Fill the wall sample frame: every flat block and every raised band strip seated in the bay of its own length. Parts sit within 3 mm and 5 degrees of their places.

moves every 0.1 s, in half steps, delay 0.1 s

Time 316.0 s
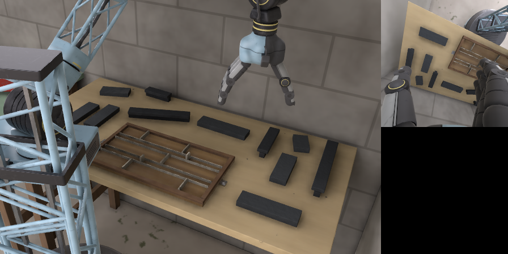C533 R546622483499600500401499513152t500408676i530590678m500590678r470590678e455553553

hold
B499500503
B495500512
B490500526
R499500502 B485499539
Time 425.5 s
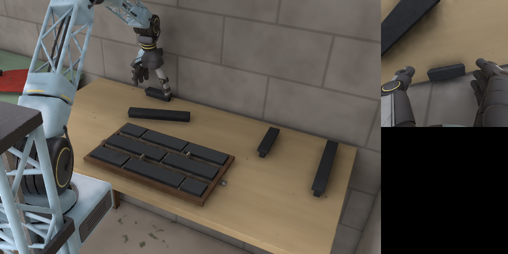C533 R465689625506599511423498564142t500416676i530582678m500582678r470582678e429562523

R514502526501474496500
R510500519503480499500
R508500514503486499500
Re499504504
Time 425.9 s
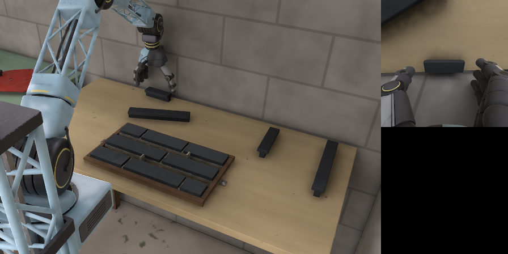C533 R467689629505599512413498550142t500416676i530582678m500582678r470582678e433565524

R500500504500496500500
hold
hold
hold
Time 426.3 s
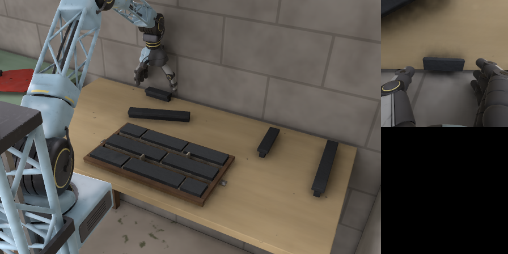C533 R468689630505599513412498547142t500416676i530582678m500582678r470582678e432565524

hold
R500500500
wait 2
R501516498t500504500i500498500m500497500r500497500
R503532499t500507500i500494500m500494500r500494500
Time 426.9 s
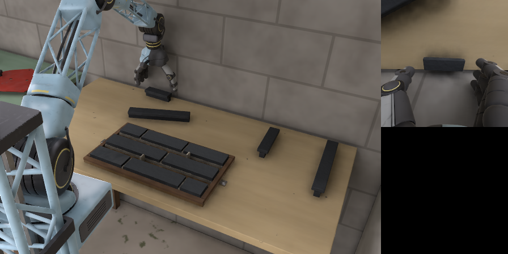C533 R468689630505599513412498548142t500416676i530582678m500582678r470582678e432565525

R503544499t500510500i500491500m500491500r500491500
R502542501t500509500i500490500m500490500r500490500
R500532500t500507499i500491499m500491499r500491499
R500522500t500506500i500496500m500496500r500496500
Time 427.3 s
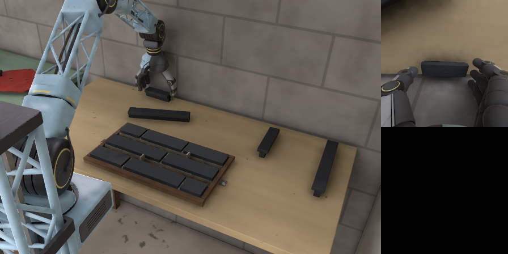C533 R468697630505599513412499548121t500427677i530571679m500571678r470571678e433569527

R500510500t500503500i500501500m500501500r500501500
R500504500t500498501i500500501m500498501r500500501
Rt500502502i500496501m500494501r500496501
Rt500507502i500494501m500493501r500493501
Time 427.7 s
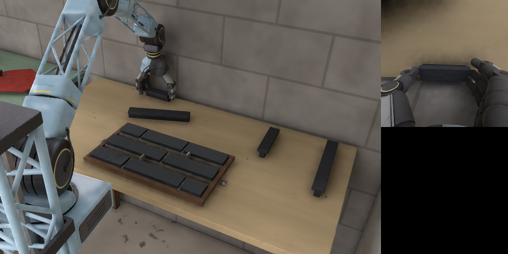C533 R468700630505599513412499548119t500428677i530569679m500570678r470569679e434570527

Ri500495500r500495500
Rt500510500i500494499m500491500r500493499
R500500500t500510500m500490500
Rt500511500i500496500m500489500r500493500
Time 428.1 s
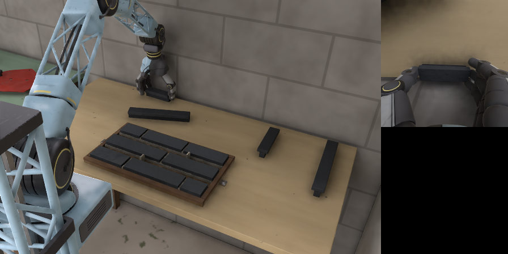C533 R468700630505599513412499548115t500430677i530561679m500568678r470564678e434570528

Ri500497500m500488500
Rt500507500i500499500m500491500r500495500
Rt500505500i500501500m500492501r500496500
R499496497t500503500i500503500m500494501r500498500
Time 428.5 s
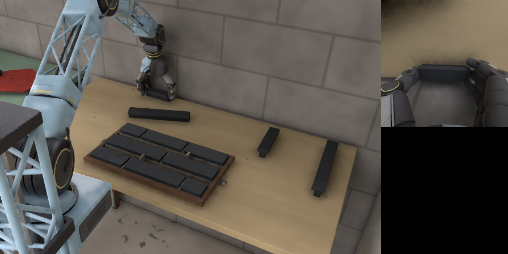C533 R468700630505599513412499547115t500429676i530558678m500568678r470564678e434570528

R498490495t500502500i500504500r500499500
R493486485t500502500
R486486474t500502500m500495500
R482492463t500502500
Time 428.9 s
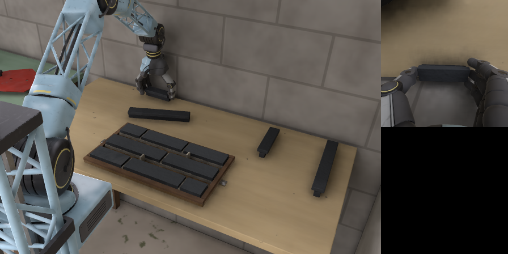C533 R467698628505599513412498548116t500427676i530562679m500567678r470564678e433567525

R481496461t500502500m500496500
R482502463
R486508474t500502500i500501499
R491510484
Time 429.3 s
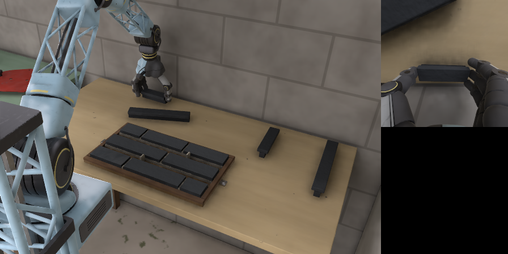C533 R463698621505599513412498547117t500427675i530562678m500567678r470563678e431561522

R498510493i500501500
hold
R500500500
Rt500502501
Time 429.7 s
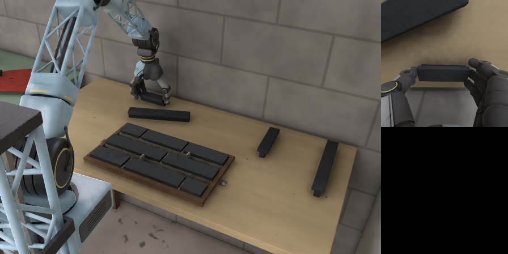C533 R463699620505599513412498547117t500427675i530564678m500567678r470563678e431562522

hold
Rr500501500
hold
hold
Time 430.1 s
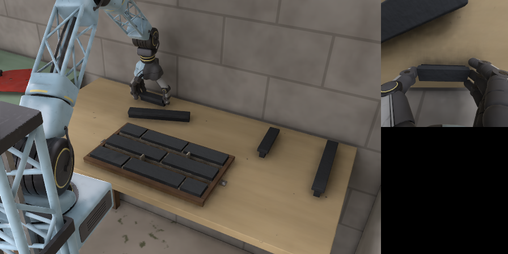C533 R463699620505599513412498547117t500426676i530564678m500567678r470564678e431562522

R500500500t500501500m500498500r500499500
Rt500500499m500499500r500499500
Rt500499500i500501500m500501500r500501500
Rt500499500
Rt500499500i500502500m500502500r500502500
Rt500499500i500502500m500502500r500502500
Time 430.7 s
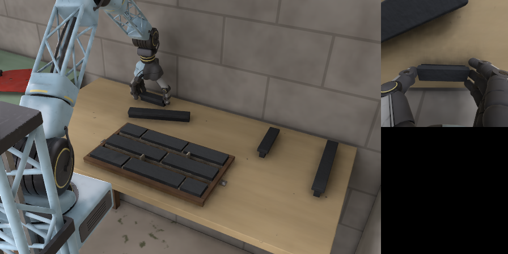C533 R463699620505599513412498547120t500425675i530565678m500568678r470565678e431562522

Rt500495500i500506500m500505500r500505500
Rt500494500i500510500m500508500r500511500
Rt500494500i500511500m500508500r500511500
Rt500498501
Rt500501501
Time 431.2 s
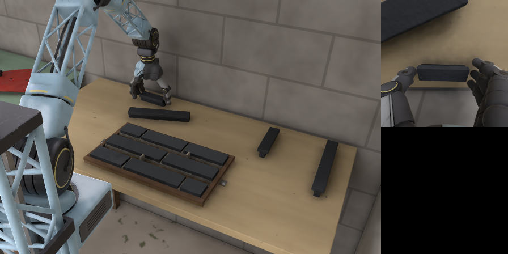C533 R462699620505599513412498547134t500419675i530575679m500576678r470576678e431562522

hold
Rt500501500
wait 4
R500498500
R500488500
R500470500
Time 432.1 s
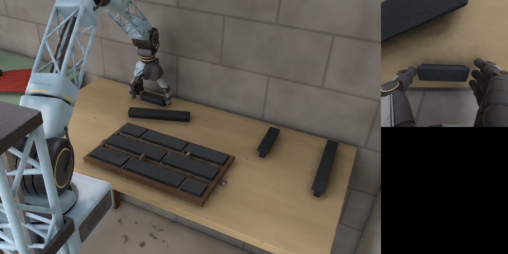C533 R462699620505599513412498547133t500420676i530577678m500577678r470577678e431561522

R501456498
R501450498e489478483
R500462500
R499480502
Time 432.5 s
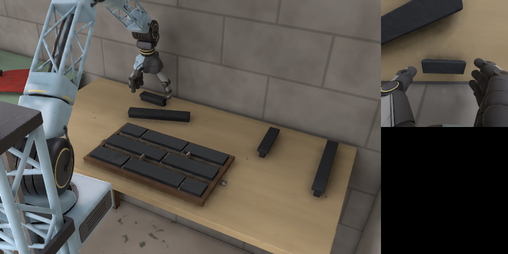C533 R462690620505599513412498547133t500420676i530577678m500577678r470577678e429557519

hold
hold
hold
R500500500500506500500t500502500i500499500m500497501r500498500
R500498500500512500500t500505500i500496500m500494501r500495500
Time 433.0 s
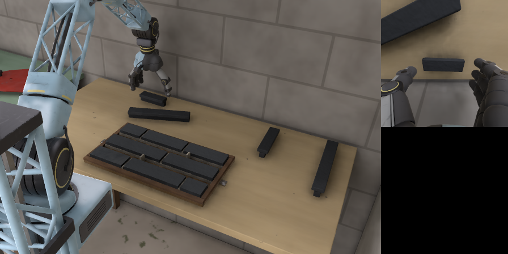C533 R463690620505599513412498548133t500420676i530577678m500577678r470577678e429557519

R498498499497522501500t500508500i500493500m500491500r500492500
R498498499497528501500t500510500i500490500m500489500r500490500
R500500500497534501500t500509500i500489500m500489500r500489500
R501500498499538504500t500507500i500489500m500489500r500489500
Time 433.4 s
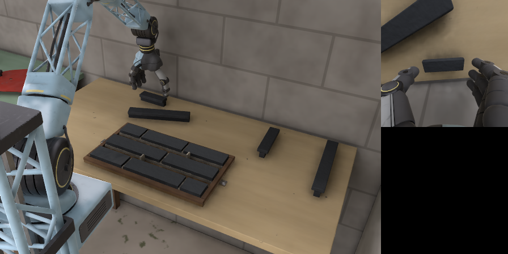C533 R463689620507599511421499561114t500429676i530568678m500567678r470567678e426558520

R498500499499540504500t500506500i500489500m500489500r500489500
R501500498497540503500t500506500i500489500m500489500r500489500
R500500500497538503500t500508500i500489500m500489500r500489500
R500498500499538504500t500509500i500489500m500489500r500488500
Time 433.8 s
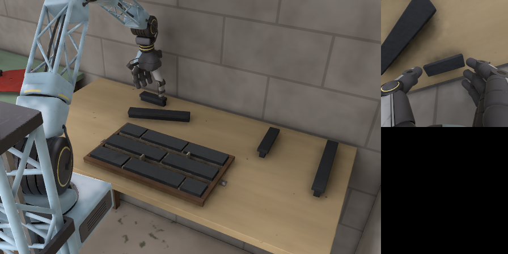C533 R463689619507599507441498581094t500436676i530555678m500553678r470554678e422560522

R501498498499538504500t500510500i500489500m500495500r500490500
R500498500499538504500t500510500i500495500m500495500r500495500
R502500501499538504500t500509500i500496500m500496500r500497500
R502500501499540504500t500510500e481512510
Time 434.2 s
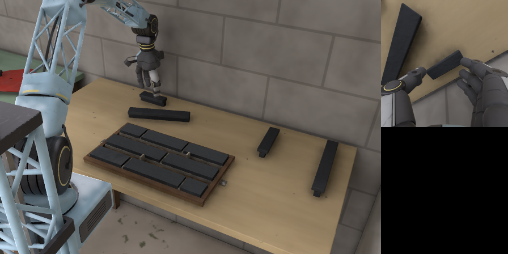C533 R463689619506600504465498594075t500447676i530544678m500545678r470544678e420562523

R502498501499540504500t500502500i500497500r500498500
R499498502500538504500t500509499i500493499m500494499r500494499
R501498503501538503500t500502500i500499500m500499500r500499500
R503500499501538503500t500503500i500499500m500499500r500499500
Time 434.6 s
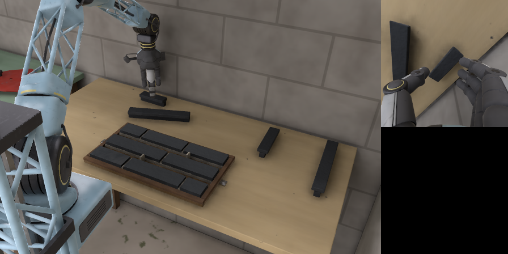C533 R463689620505600503492498600062t500454676i530540678m500540678r470540678e417564525

R500500500500538504500i500503500m500502500r500502500
R502500501500538504500i500502500r500502500
R504498501500540504500
R502500501501538503500
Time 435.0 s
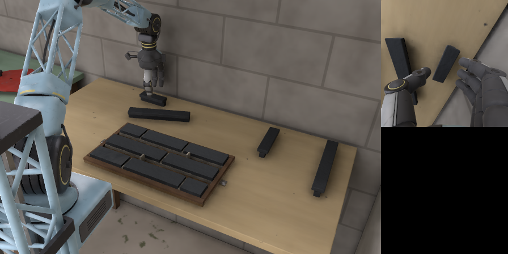C533 R463689620503600502520497598063t500455676i530542678m500541678r470542678e416566526

R500498500501534503500
R500498500501528503500
R502498501501522503500
R502500501501516503500
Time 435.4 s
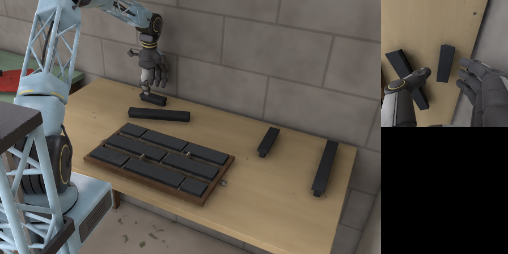C533 R463688620502600502542497591063t500455676i530542678m500542678r470542678e415566527

R502500501500508500500
R500500500500504500500
hold
hold
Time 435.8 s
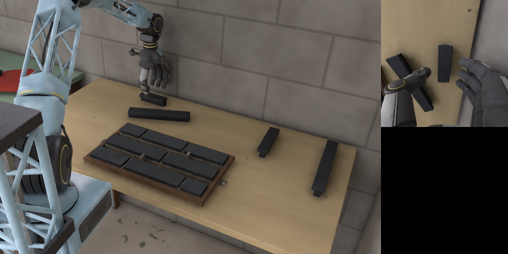C533 R463689620501600502547497588063t500455676i530542678m500542678r470542678e415567527

hold
hold
R502510501t500504500i500496500m500497500r500497500
R502522501t500505500i500495500m500495500r500495500
R502534501t500505500i500495500e496518511
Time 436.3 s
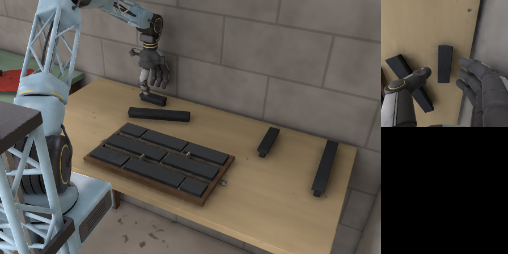C533 R463690620501600502547497588058t500458676i530539678m500540678r470540678e415567527

R500536500t500505500i500495500m500495500r500495500
R499530497t500506500i500495500m500495500r500495500
R501522498t500506500i500495500m500495500r500495500
R503514499t500506500i500495500m500495500r500495500
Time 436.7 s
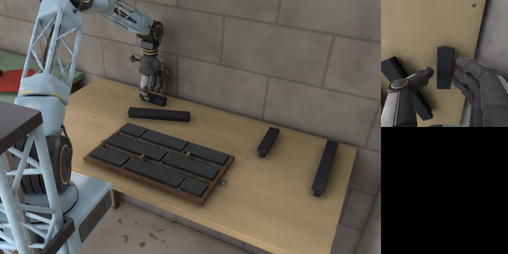C533 R463696620501600502547497588047t500464676i530533678m500534678r470534678e414570529

R500508500t500506500i500495500m500495500r500496500
R500504500t500506500i500495500m500495500r500496500
Rt500506500i500495500m500495500r500496500
R500500500t500501500i500501500m500501500r500496500
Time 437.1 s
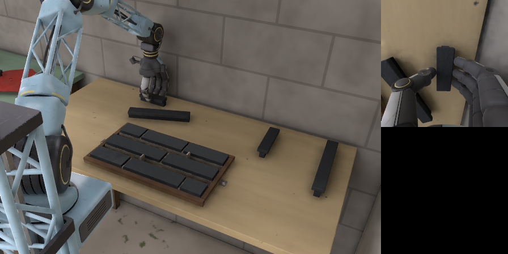C533 R464698620501600502547497588037t500469676i530529678m500529678r470530678e415571530

Rt500506498i500497499m500498499r500498499
Rt500515495i500492498m500493498r500494498
Rt500523491i500487496m500488497r500490497
Rt500524491i500486496m500487497r500488497
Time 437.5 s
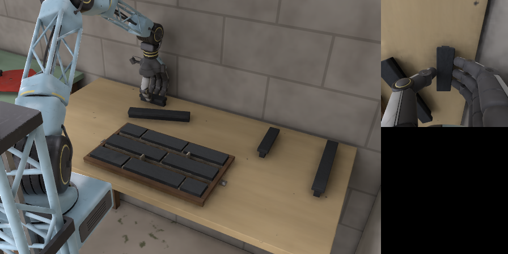C533 R463698620501600502547497588035t500471676i530529678m500529678r470529678e415571530

R500490500
R500472500
R505448491m500487496
R512430473
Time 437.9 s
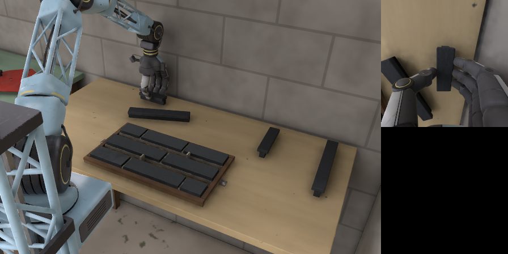C533 R464693620501600502547497588034t500471675i530528678m500529678r470529678e414568528

R526428448
R538446420
R547470402e511438448
R550488395498498499500e514444452
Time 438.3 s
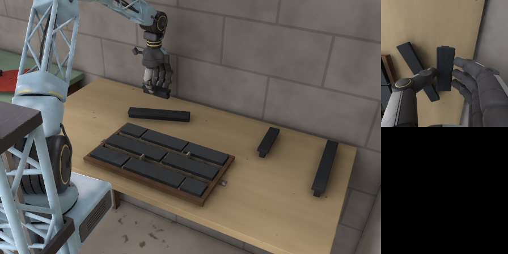C533 R471682606501600503547497588034t500471675i530528678m500529678r470529678e416555518

R551494393e517450453
R552498394e522454453
R552498394e524458453
R551500393e526460454
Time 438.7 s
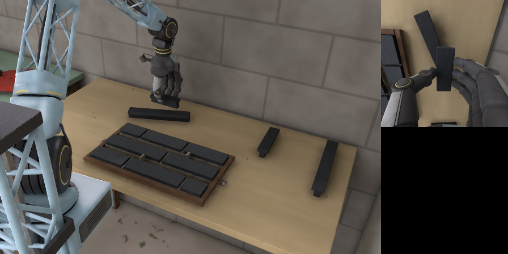C533 R481682584502600503546497589034t500471675i530528678m500529678r470529678e420545508

R551500393e526462454
R551500393e528466455
R550498395e528468455
R552498394499498502500e529470457
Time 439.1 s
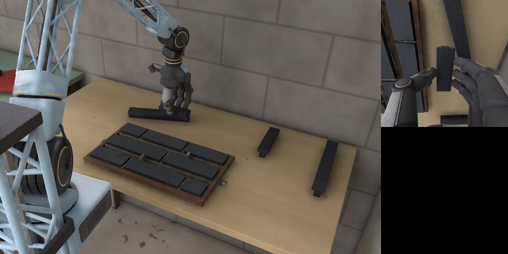C533 R491682562502600503546497589034t500471675i530528678m500529678r470529678e426538498

R552498394e529472457
R552498394e529474457
R551498393498500499500e529478455
R551500393
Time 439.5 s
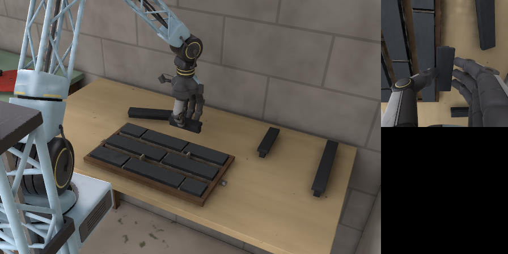C533 R501682541501600503545497589034t500471675i530528678m500529678r470529678e433533489

R551500393
R552500394498500499500
R548500400
R544502412
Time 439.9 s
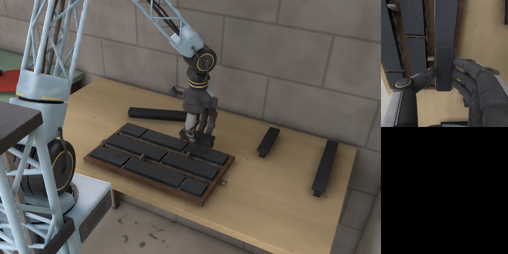C533 R512682520501600503545497589034t500471675i530528678m500529678r470529678e439529481

R531506433
R520512458
R508516479
R502512494
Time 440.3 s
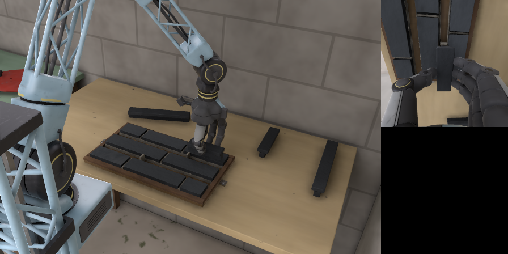C533 R516684510501600503545497589034t500471675i530528678m500529678r470529678e444529478

R503506499
hold
hold
hold
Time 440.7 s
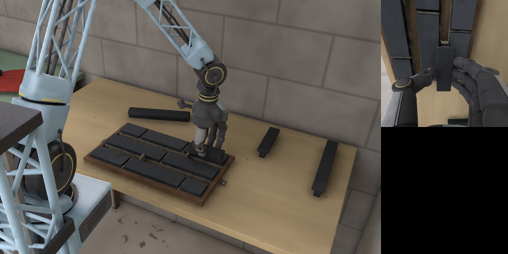C533 R517685510501600502545498589034t500471675i530528678m500529678r470529678e444529479

hold
R500500500
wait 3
R496504499
R495510496503500499500
R497518497
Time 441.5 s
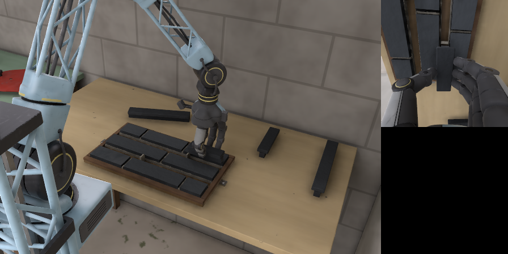C533 R516686509501600503545497589034t500471675i530528678m500529678r470529678e444529479

R499522497
R497524501
R497524501
R500520500
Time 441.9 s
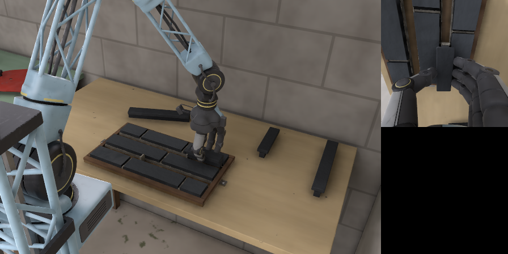C533 R516691509501600503545496589034t500471675i530528678m500529678r470529678e447531481

R500518500
R500512500
R498508499
hold
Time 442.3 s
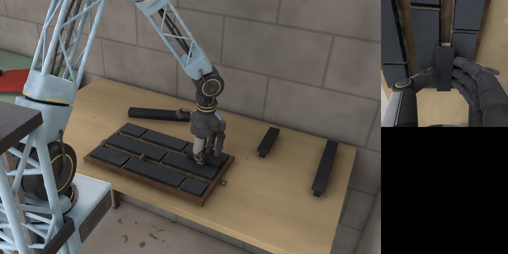C533 R516694509501600503545496589034t500471675i530528678m500529678r470529678e449532482

R500500500
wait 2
Rt500511497i500493498m500493498r500494498
Rt500499500i500499500m500499500r500499500
Ri500501500m500501500r500501500
R499502497
Rt500500499i500501500m500501500r500501500
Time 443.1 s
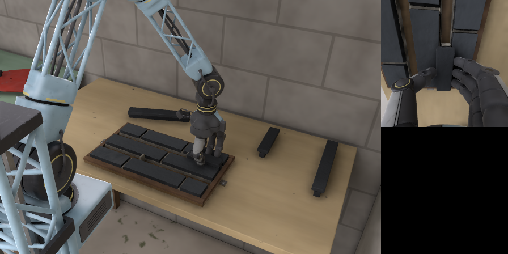C533 R516694509501600503545496589037t500469676i530530678m500530678r470530678e449533482

Rt500499500i500501500m500501500r500501500
R500500500t500494501i500505500m500505500r500505500
Rt500488501i500509500m500509500r500510500
Rt500483501i500511500m500511500r500512500
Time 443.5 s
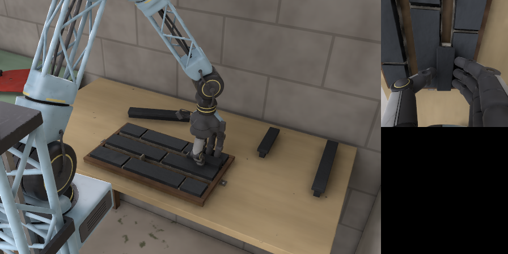C533 R516694509501600503545497589042t500468675i530533678m500533678r470534678e449532482

Rt500483500i500507500m500507500r500507500
Rt500486500
Rt500490500
hold
